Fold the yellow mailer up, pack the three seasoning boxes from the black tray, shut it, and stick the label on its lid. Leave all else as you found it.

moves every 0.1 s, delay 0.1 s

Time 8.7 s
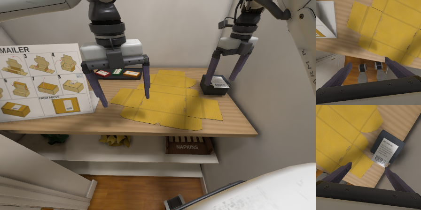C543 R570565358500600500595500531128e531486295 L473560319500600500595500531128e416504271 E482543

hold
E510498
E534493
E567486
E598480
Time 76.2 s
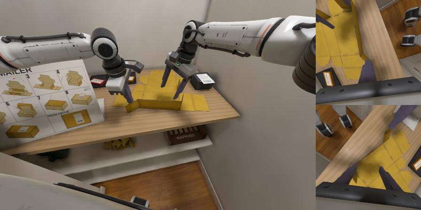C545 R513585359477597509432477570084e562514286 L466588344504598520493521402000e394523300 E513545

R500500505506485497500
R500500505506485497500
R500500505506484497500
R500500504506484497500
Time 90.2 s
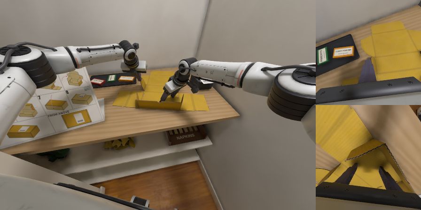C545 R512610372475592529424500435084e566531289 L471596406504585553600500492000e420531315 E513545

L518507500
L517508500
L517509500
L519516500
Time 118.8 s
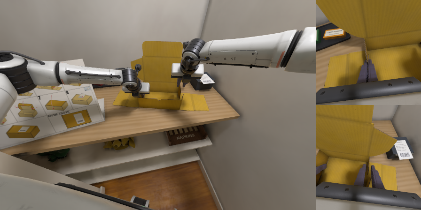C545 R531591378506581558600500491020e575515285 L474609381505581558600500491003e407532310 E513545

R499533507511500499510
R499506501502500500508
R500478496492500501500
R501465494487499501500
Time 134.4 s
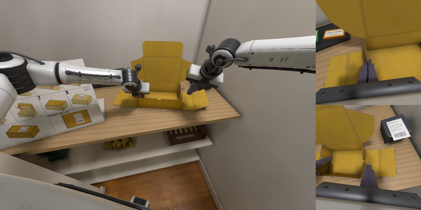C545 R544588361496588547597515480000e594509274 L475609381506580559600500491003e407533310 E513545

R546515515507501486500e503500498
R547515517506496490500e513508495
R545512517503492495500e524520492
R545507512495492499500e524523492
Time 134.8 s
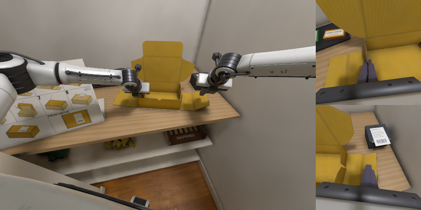C545 R565594368509583556599500483000e600513272 L475609381506580559600500491003e407532310 E513545

R540505506489495502500
R517518503492497502500
R495533502
R487528502
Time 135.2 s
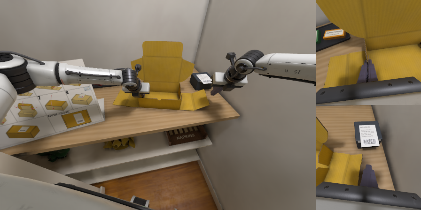C545 R577601370504588547600500491000e602521273 L474609381506580559600500491003e406533310 E513545

R488513502
R492502501
R494494501
R492485502
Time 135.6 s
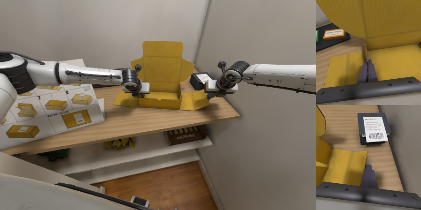C545 R573605370505588547600500491000e600522274 L475609381506580559600500491003e406533310 E513545

R488479502
R485477502
R484477502
R482477503
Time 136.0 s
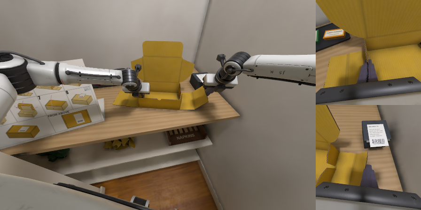C545 R567596371504588547600500491000e598517275 L475609381506580559600500491003e406533310 E513545

R482477503e488486503
R488486502
hold
hold
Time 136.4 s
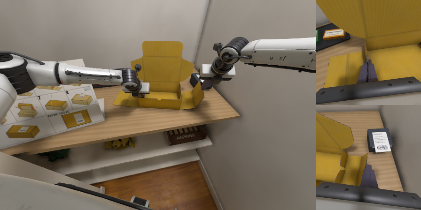C545 R561588371505588547600500491000e594513276 L475609381506580559600499491003e406533310 E513545

hold
R491506502500500503500
R482511503500500506540
R478508505500500508540
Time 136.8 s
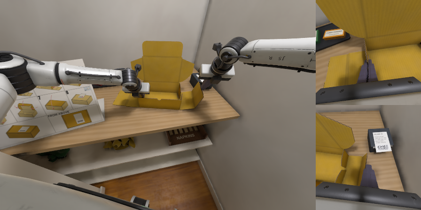C545 R559590372502588547600503490000e594515277 L474609381505580559600500491003e406533310 E513545

R478502507501500509540
R482496509501500510540
R486493511501500511540
R489494513501500511540
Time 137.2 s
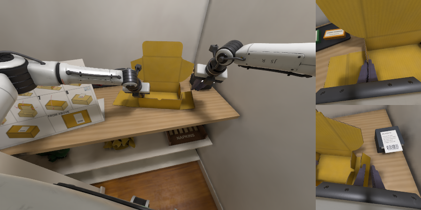C545 R550589374490587548598517490043e594518278 L474609381505580559600500492003e407533310 E513545

R490498514501500511538
R488501514502500512500
R487505513502500511500
R486507514501500510500
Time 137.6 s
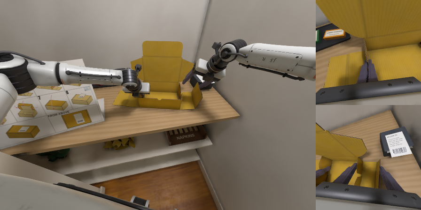C545 R545588380474583550594534491088e594525279 L474609381505580559600500491003e407533310 E513545

R484508513501500509500
R489506509501500506500
hold
hold
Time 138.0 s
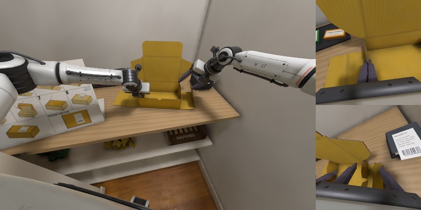C545 R541590384466579551589544491088e592529281 L474609381505580559600500492003e407533310 E513545

hold
R508504498499500493495
R517505494499499486500
R519506493498499484500
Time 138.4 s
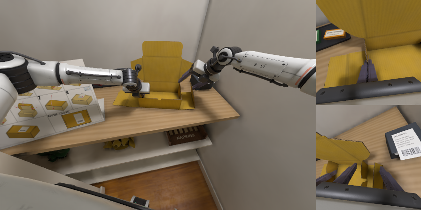C545 R543591383472582550593537491088e592527281 L474609381505580559600500491003e406533310 E513545

R520506493498500485500
R514507493498500486495
R509508493498500486500e489485501
R506508493499500486495e487486503
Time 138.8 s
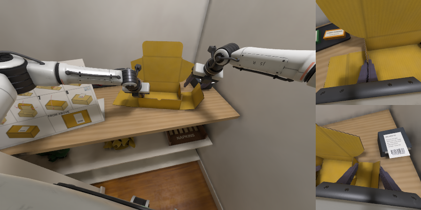C545 R550593379491587548598515492078e589521281 L474609381505580559600500491003e406533310 E513545

R505508494499500487500
R503506496499500492495
hold
R500501501499500500495
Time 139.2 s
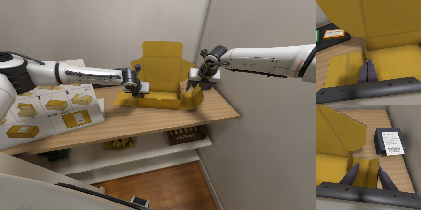C545 R552596377504588548600500492068e586518282 L474609381506580559600500491003e407533310 E513545

hold
R500502501500500500495
R500501501
R500501501500500500495
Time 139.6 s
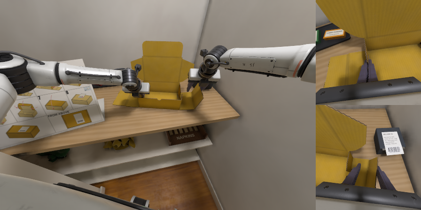C545 R552596377504588547600500492058e585519282 L474609381505580559600500491003e406533310 E513545

hold
R500501501500500500495
hold
R500501501499500500495
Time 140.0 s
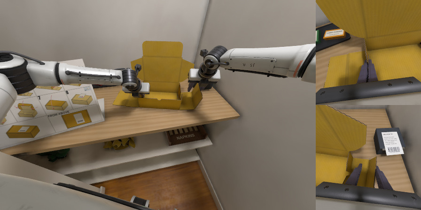C545 R552596377504588547600500492049e585518282 L474609381505580559600500491003e406533310 E513545

hold
R499501501500500500495
hold
R500501501500500500495
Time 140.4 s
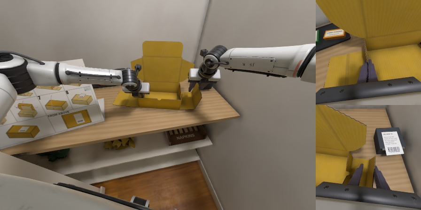C545 R552596377504588547600500492039e585519282 L474609381505580559600500491003e406533310 E513545

hold
R500501501500500500495
hold
R500501501500500500495
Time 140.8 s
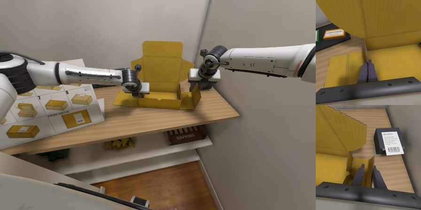C545 R552596377504588547600500491029e585518282 L474609381505580559600500491003e406533310 E513545

hold
R500501501500500500495
hold
R500501501499500500495
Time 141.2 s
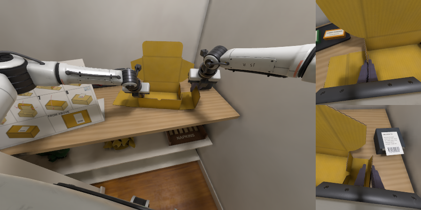C545 R552596377504588548600500491019e585518282 L474609381505580559600500491003e407533310 E513545

hold
R499502501500500500496
hold
R500501501500500500497
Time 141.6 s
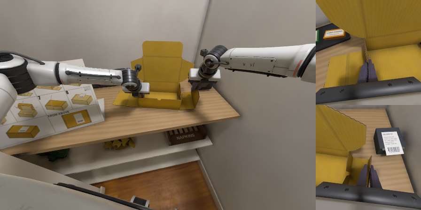C545 R552596377504588547600500491010e585519282 L474609381505580559600500491003e407533310 E513545

hold
R499501501500500500497
hold
hold
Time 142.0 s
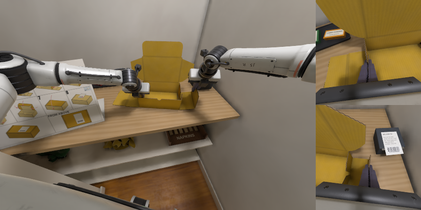C545 R552596377505588547600500491002e585518282 L474609381505580559600500491003e406533310 E513545

hold
hold
R497495501500500501505
R496490501
R494488501
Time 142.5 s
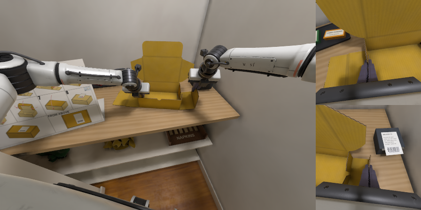C545 R552594377504588547600500491002e585517282 L474609381505580559600500491003e406533310 E513545

R494488501
R494490502
R494492502
R494493501
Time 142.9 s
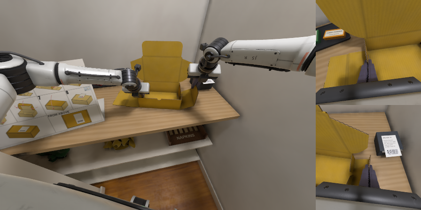C545 R550589377504588547600500491002e584515282 L474609381506580559600499491003e406533309 E513545

R495494501
hold
hold
hold
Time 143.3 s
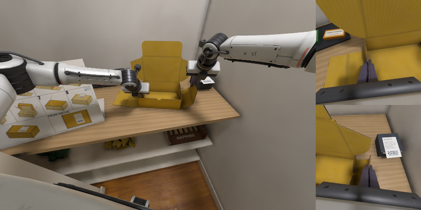C545 R548587377504588547600500491002e583515282 L474609381506580559600499491003e406533309 E513545

R495496501
R490491502
R488489502
R489492502500499500540
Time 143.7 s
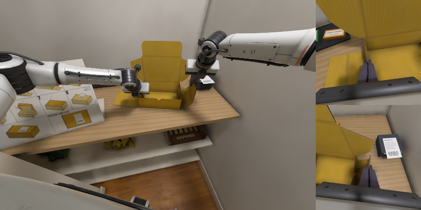C545 R546584377504588547600500491002e580514282 L474609381506580559600499491003e406533309 E513545

R496496501500499502540
R502500501500500505540
R505506502501500511540
R504511503501500516540
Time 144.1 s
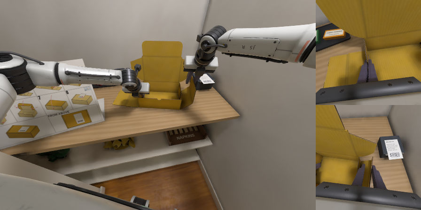C545 R544583378500588547599505491042e584515281 L474609381506580559600500491003e406533310 E513545

R503515505501500518540
R500518506501499518540
R496518506502499518534
R492516505502500518500
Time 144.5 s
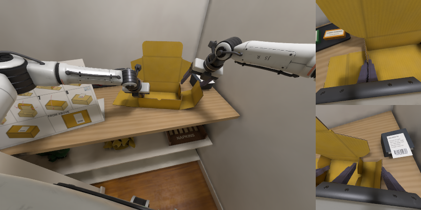C545 R545589379476584549595532492112e594525279 L474609381505580559600500491003e407532310 E513545

R493515504501500518500
R495513505501500515500
R490507505501500509500
R482500505
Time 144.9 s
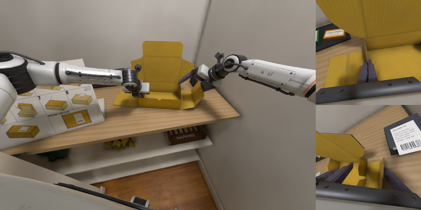C545 R542595381457575551584553493116e598536278 L474609381505580559600500491003e406533309 E513545

R479491505
R479484505
R479484504
R479487505e486487506
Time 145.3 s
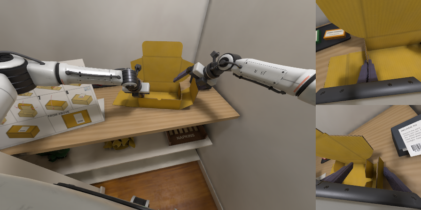C545 R533590383456574551584554493116e593532281 L474609381505580559600500492003e406533310 E513545

R480490505e486490506
R481493505
R484498505
R487500505
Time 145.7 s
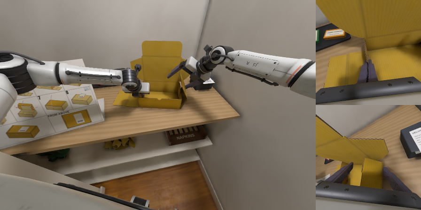C545 R525586384456574551584554493116e587529283 L474609381505580559600500492003e407533310 E513545

R491501503
hold
hold
R501499502501500506500
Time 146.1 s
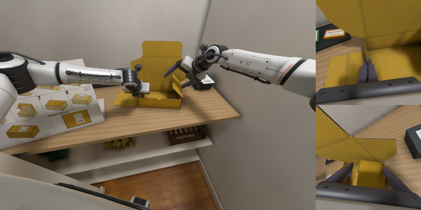C545 R522586385456574551584554493116e585530284 L474609381505580559600500492003e407533310 E513545

R503496502501500511500
R505496501501500513500
R503495501501499513495
R504495501501499515500
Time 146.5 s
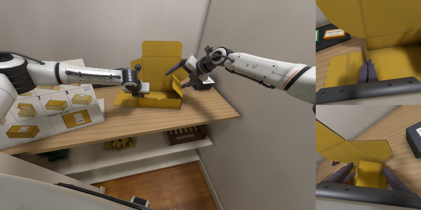C545 R524584385445566552574567494116e591536282 L474609381505580559600500492003e407533310 E513545

R506495501501500517500
R508498501501500515500
R508502501501500512500
R508508500501500507495
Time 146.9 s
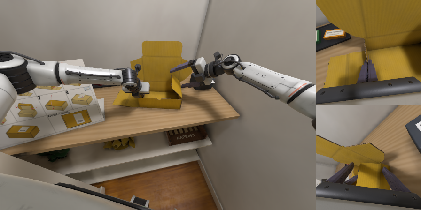C545 R527582385432551553558582495111e596546278 L474609381505580559600500492003e407532310 E513545

R507511500
R504509500500500500495
R501507501499500499500
R498505502499500492495
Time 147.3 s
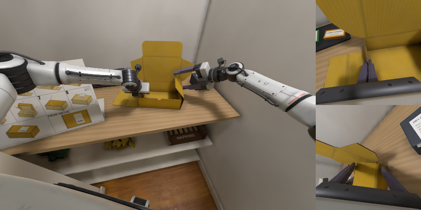C545 R530585385430548553555584496101e597549277 L474609381505580559600500491003e407532310 E513545

R496505502499500485500
R492505502498500483495
R493505502498500482500
R494505503498500482495
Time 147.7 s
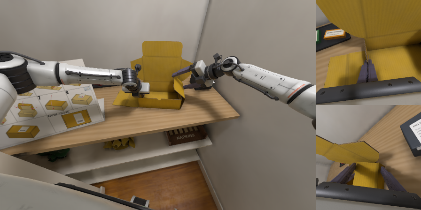C545 R528587385443563552572569494096e592538281 L474609381505580559600500491003e406533310 E513545

R495505503498500482500
R496505503499500482495
R496505503499500482500
R496504503499500482495e469481509
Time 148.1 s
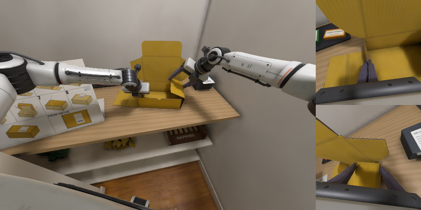C545 R526589386463578550589546493091e582529285 L474609381506580559600499492003e406533309 E513545

R497504503499501483500
R498501503499501490495
R500500502
hold
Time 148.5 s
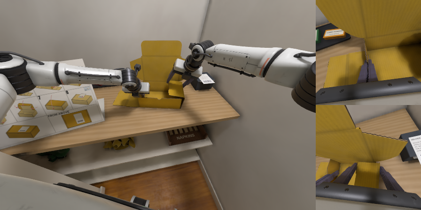C545 R525590386480585549596527492087e573525287 L474609381506580559600498492003e406533309 E513545

hold
R499499502500501500495
R498501503500500498500
R495503504500499494500
